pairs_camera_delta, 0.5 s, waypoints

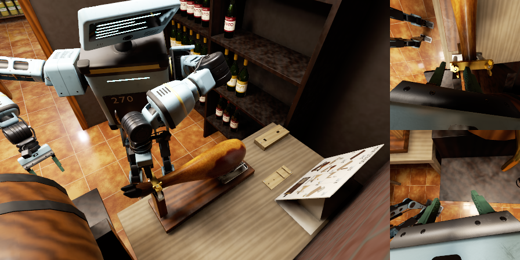R -600 189 894, 39 85 35, -66 52 -54, 75. L -167 138 762, 0 71 71, 26 68 -68, 44. Base. Camera 942, 1 -71 -70

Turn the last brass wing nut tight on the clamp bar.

R: position x=+0 y=+0 z=+0 | L: position x=+0 y=+0 z=+0 rotation rx=+0.1 ry=-4.6 rz=-4.7 grip=-43 | base forward=+0 left=+0 turn_left=+0.0
